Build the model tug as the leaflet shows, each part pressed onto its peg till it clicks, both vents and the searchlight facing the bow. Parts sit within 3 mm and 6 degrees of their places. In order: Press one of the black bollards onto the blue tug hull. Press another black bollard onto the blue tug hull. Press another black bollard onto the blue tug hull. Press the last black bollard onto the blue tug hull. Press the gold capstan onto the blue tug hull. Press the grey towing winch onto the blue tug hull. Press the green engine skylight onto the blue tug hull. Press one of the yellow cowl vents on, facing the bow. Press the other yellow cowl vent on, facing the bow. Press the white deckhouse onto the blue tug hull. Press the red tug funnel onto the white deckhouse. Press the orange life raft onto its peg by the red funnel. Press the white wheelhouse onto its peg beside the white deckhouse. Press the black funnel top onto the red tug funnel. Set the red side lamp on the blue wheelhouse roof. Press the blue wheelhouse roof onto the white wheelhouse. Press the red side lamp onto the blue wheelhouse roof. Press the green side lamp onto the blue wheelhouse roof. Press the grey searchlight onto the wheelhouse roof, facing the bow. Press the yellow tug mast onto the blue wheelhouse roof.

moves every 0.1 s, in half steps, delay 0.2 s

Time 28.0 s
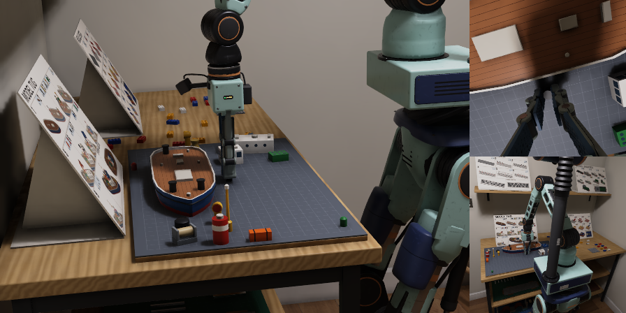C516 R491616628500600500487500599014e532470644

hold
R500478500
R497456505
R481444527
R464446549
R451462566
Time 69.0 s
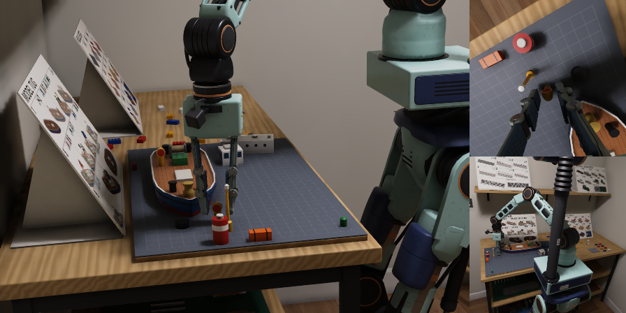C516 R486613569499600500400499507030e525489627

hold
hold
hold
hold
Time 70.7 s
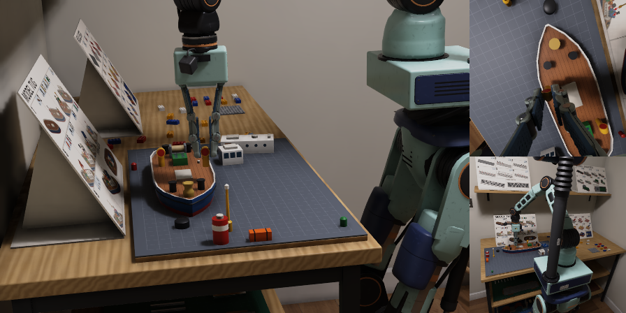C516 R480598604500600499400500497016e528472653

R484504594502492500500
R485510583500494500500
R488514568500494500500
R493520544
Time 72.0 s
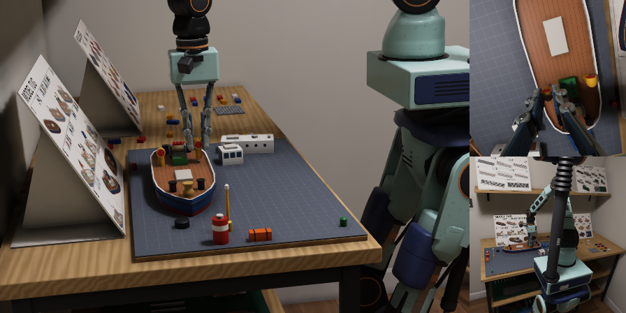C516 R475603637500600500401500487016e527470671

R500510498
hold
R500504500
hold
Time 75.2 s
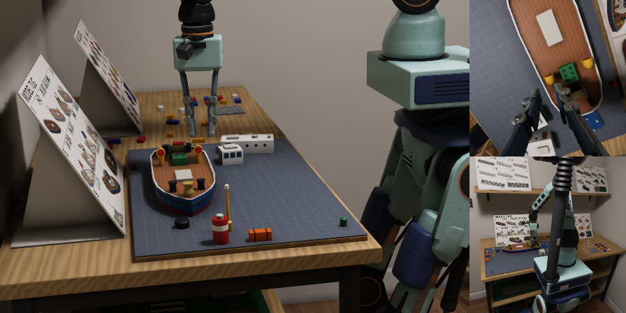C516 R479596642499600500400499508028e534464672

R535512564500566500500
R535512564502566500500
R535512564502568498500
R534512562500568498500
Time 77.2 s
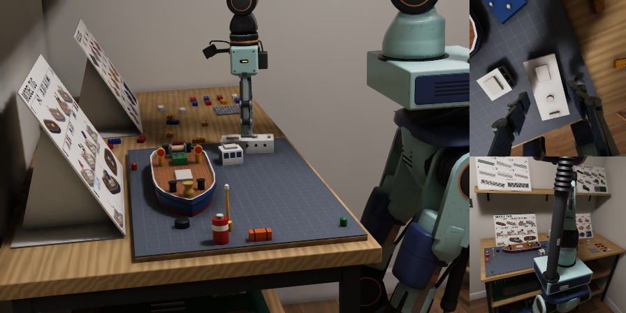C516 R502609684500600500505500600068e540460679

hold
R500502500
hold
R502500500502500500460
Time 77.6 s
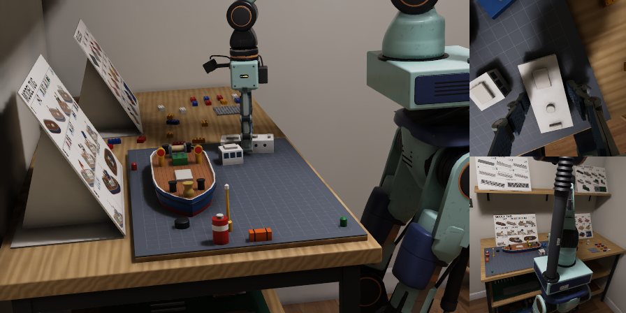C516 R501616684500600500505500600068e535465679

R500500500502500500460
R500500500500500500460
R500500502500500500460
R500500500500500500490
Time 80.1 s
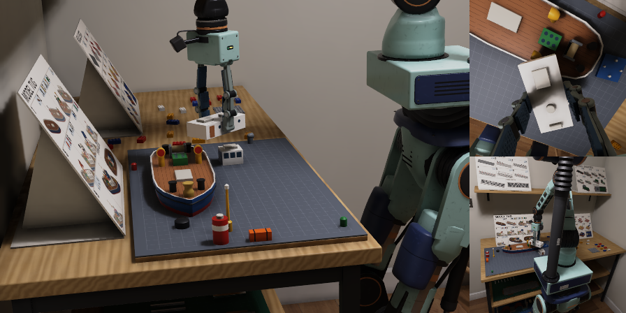C516 R485595649500600500426500567055e540460669

R457490405498434502500
R457500405498432502500
R458514411500436500500
R470538439500456500500
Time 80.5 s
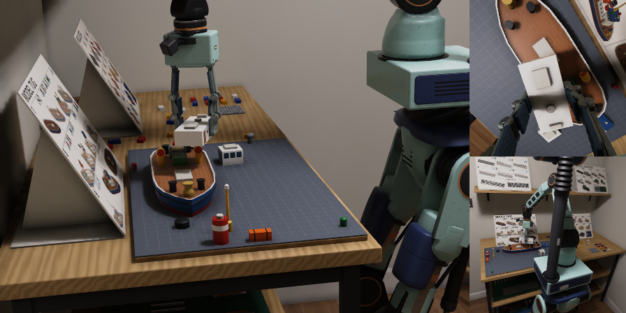C516 R476593629500600500402500522055e532466665

R484556467498478502500
R494554489497492503500
R498538500
R500518502
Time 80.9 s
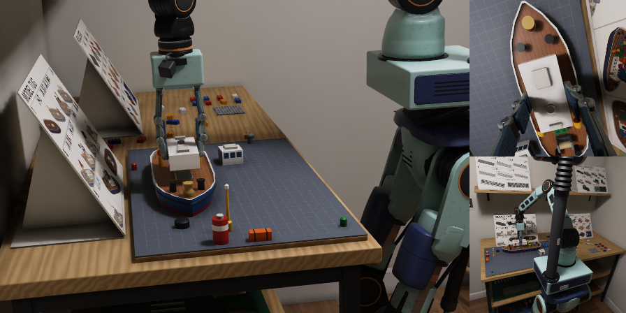C516 R469602614500600500401500487055e522477659

R502506500500500500500
hold
hold
R500502502
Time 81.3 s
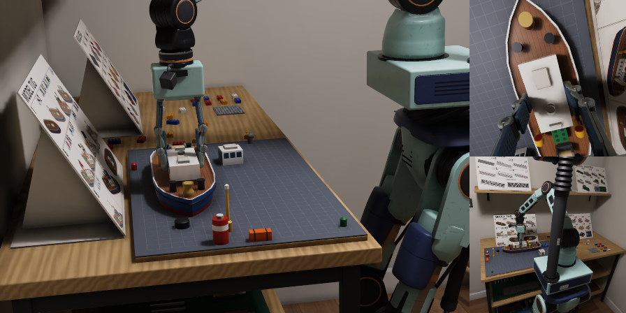C516 R469606614500600500401500487055e520479658

R500506502
R500512500
R500512500
hold
hold
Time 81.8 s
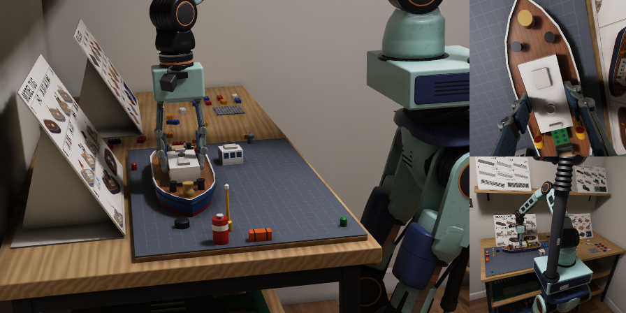C516 R469607614500600500401500487055e519480658

R500500500
hold
R500502500
R502510502
R502520502
R502522502
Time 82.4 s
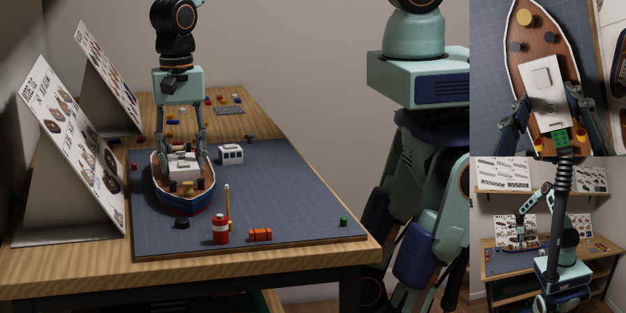C516 R469608614500600500401500487055e519481658

hold
hold
R500508502
R500498500
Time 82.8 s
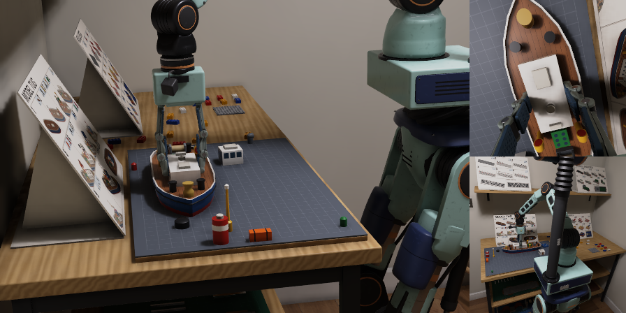C516 R469608614499600500401499487055e519481657

R500496500
hold
hold
R500498500500500498510
R500500500500500498508
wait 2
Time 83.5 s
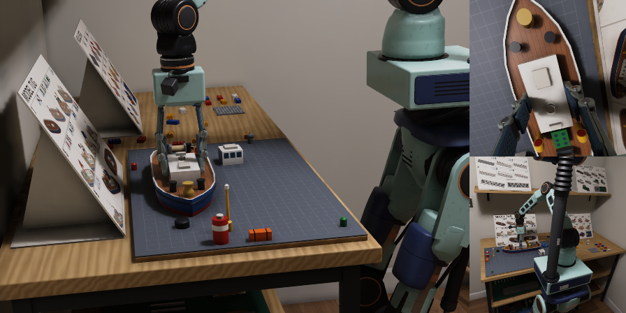C516 R469608614499600500401499487055e519480658

hold
hold
hold
hold
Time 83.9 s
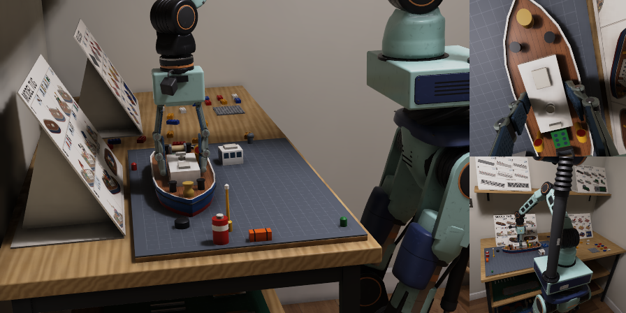C516 R469608614500600500401500487063e519481658

hold
R500476500
R501452496500502500500
R510438471500510500500
R518440443502520500475
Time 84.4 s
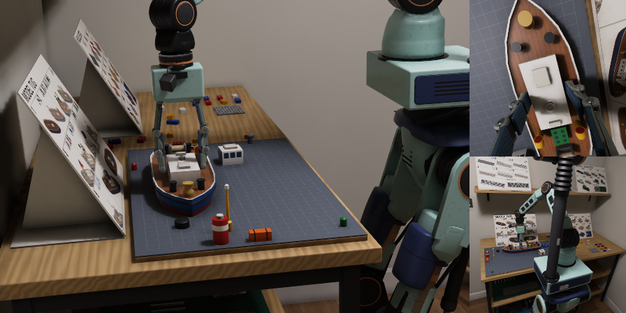C516 R469605614500600500401500487063e520480658

R523458419502530500500
R525482409500536500500
R528494402500536500500
R527498400500536500500
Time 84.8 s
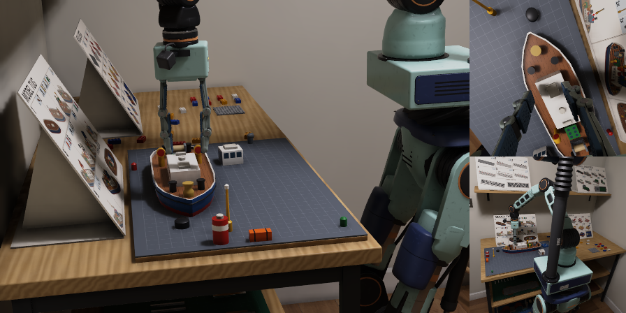C516 R472595604500600500400500501052e525475652

R529498399500538500500
R528500404500538500500
R528498402498536500500
R528500402498536502500
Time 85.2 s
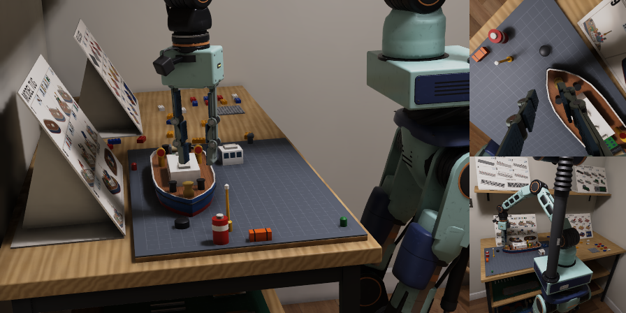C516 R478594582500600501404500529038e527478638

R528502402500536502500
R528510404500536500500
R522528423498530500500
R515540446498520500500
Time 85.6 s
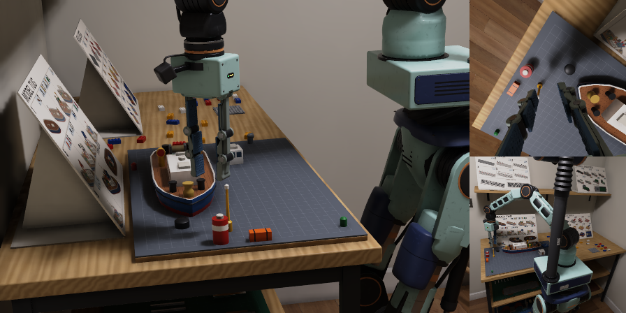C516 R485594558500600501418499557038e531484623

R506540472498510500500
R502532489
R500518498
hold
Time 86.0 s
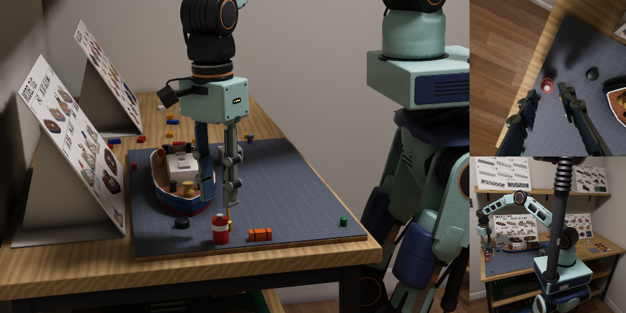C516 R487602548500600500426500567038e532493613

R500500500
hold
R500502500
R500518500
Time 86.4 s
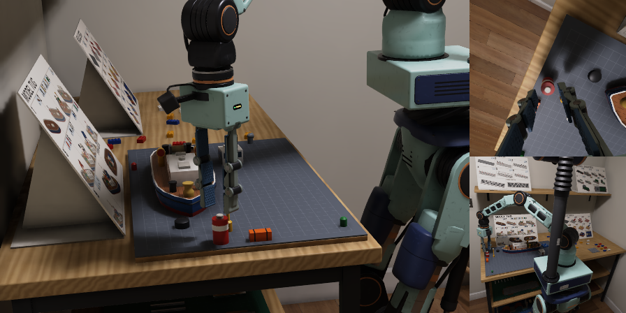C516 R487603548500600500426500567038e532494613

R500534500e489518498
R500542500e491522496
R498542502e492522493
R500532500e495518495
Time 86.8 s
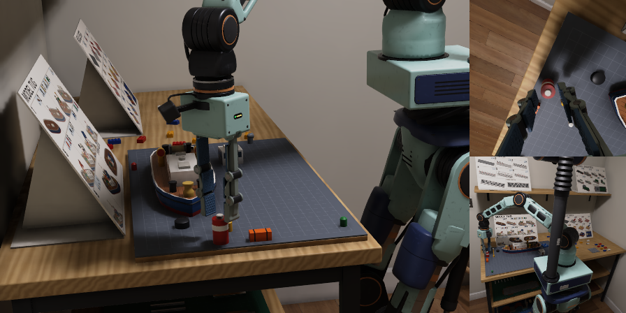C516 R487608548500600500426500567038e531496612

R500522500e497512497
Re498506498
R500502500
hold
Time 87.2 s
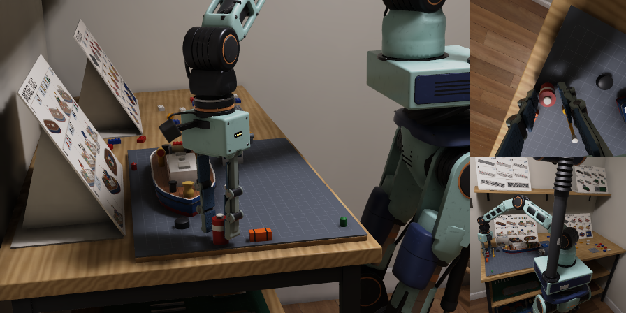C516 R487614548500600500426500567038e530500611

R500500500500500500462
hold
hold
hold
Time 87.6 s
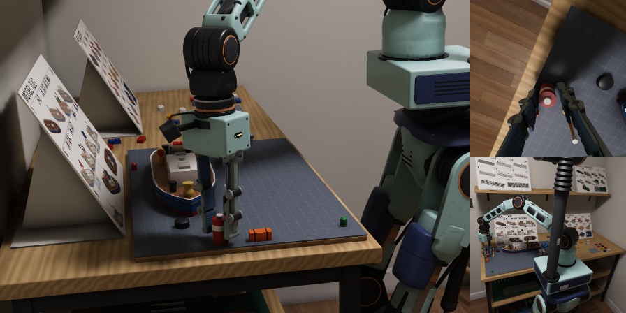C516 R487614548500600500426500567030e529500611

hold
hold
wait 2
R500476500
R500448500
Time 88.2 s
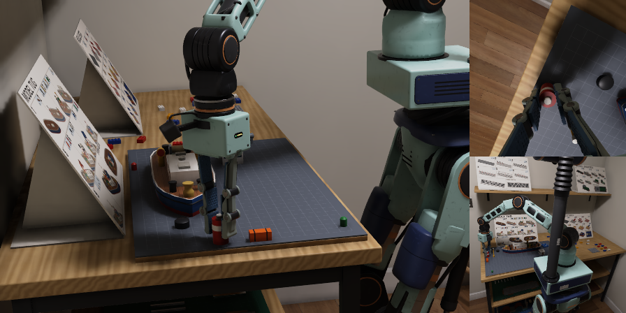C516 R487614548500600500426500567024e529500611

R500420500
R499408506
R494412528502504500500
R486430556502508500500
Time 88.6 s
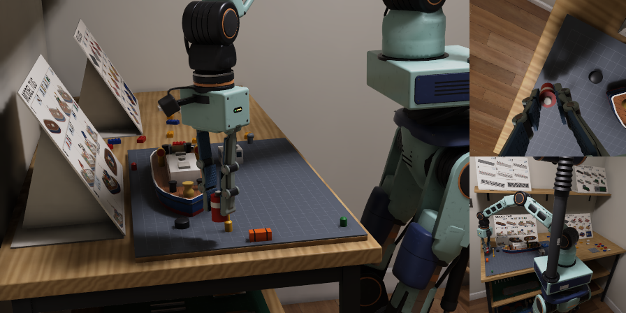C516 R487605548500600499426500567024e531495613

R477460581500512500500
R473486594500514498500
R475502600502514498500
R473504600502514500500
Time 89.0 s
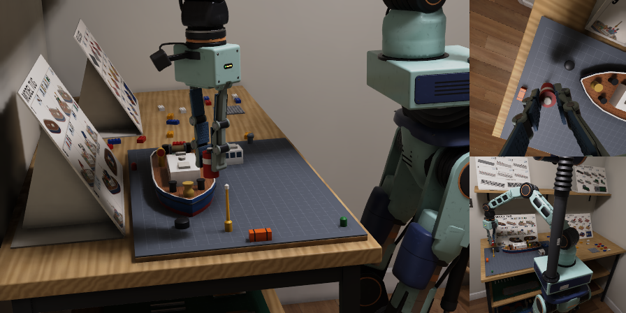C516 R484589561499600499430500572024e533482622

R472504598500514500500
R473504600500514500500
R471506601502514500500
R473506600502514500500
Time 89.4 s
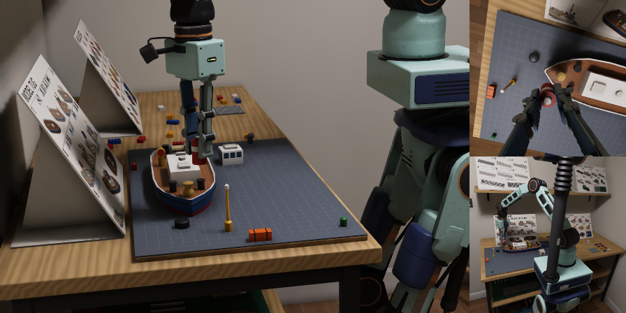C516 R478590583499600499438500579024e532474634

R473506600502516500500
R472506598500514500500
R476512585500512500500
R481518572502510500500
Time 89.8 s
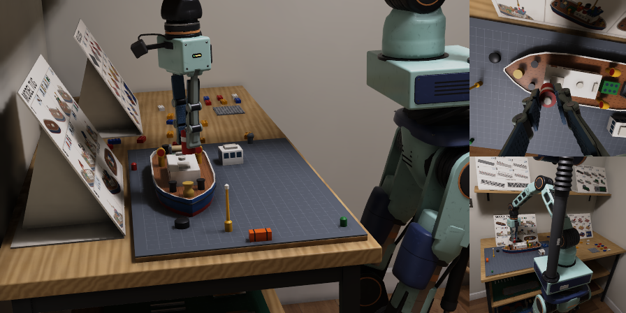C516 R472591605499600500448500585024e531470644

R488520546502506500500
R493522524502504500500
R498514509
R498504502
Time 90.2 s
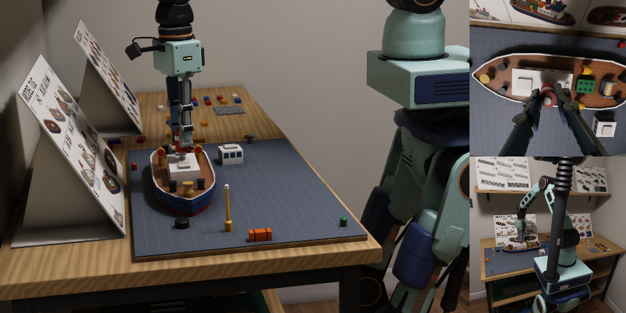C516 R469595618500600500453500588024e529470651

hold
hold
R500504498498500500500
R500508498
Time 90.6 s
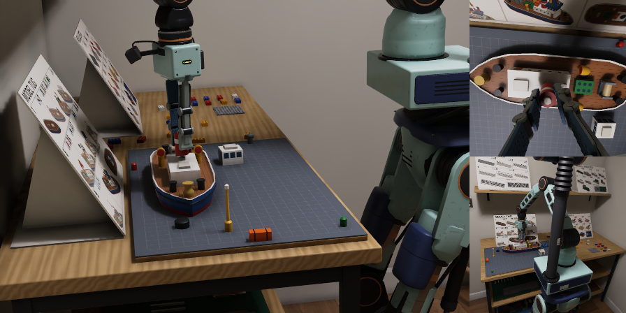C516 R469596619500600501453499588024e529471651

R500510500
R500510502
R500508500
hold
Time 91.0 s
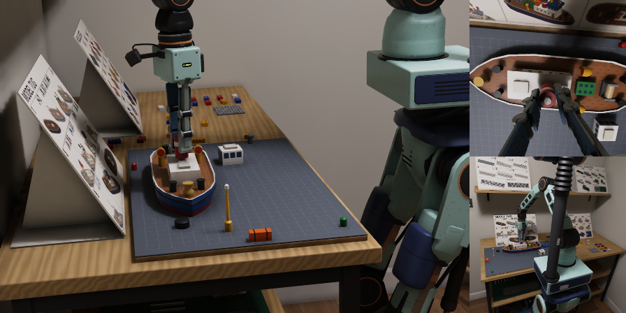C516 R468598619500600500453500588024e528472651

R500500500
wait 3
R502510500
R502520502
R502520502
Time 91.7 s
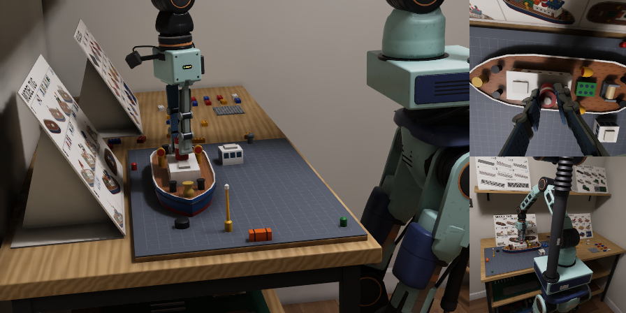C516 R468599619500600500453500588024e528472651

R502520502
hold
hold
R502508502e495504507
R500498500
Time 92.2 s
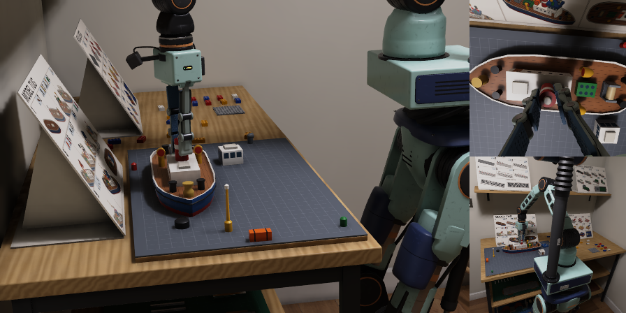C516 R468599619499600500453500588024e527472651

R500496500
hold
hold
R500498500500500500510
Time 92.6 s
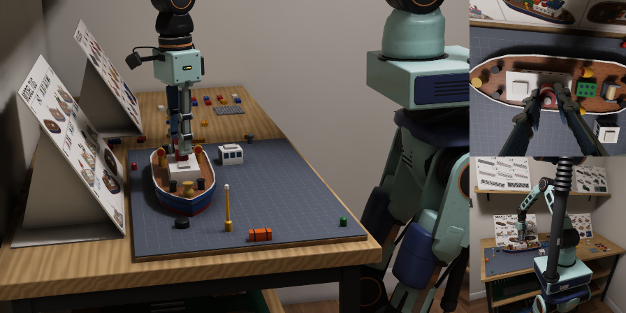C516 R468599619500600500453500588024e527472652

R500500500500500500508
hold
hold
hold
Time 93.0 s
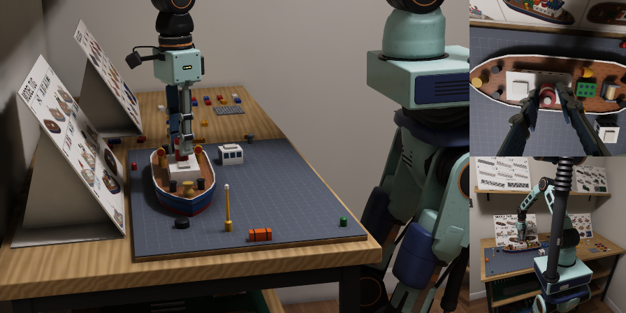C516 R468599619499600500453500588032e527472652

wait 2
R500476500
R500448500
R503420495500498500500
R509410484500492500500
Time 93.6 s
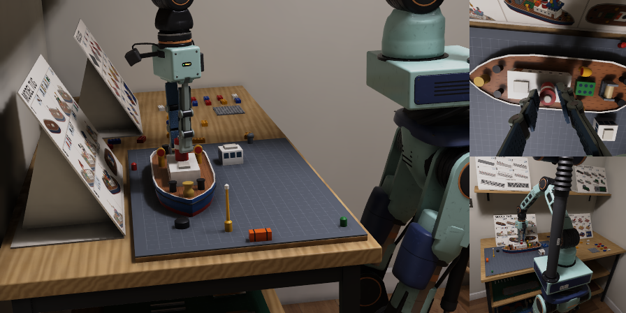C516 R468596619500600500453500588032e528472652

R525434454500476500500
R541472424502462498515
R547502406502454498500
R547516406500454500500
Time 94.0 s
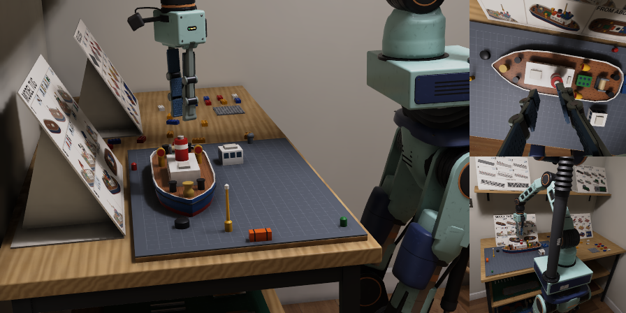C516 R472580612499600499443500582032e535464653

R547520408500454500500
R549522405500454500500
R548524403500454500500
R547522406498454500500
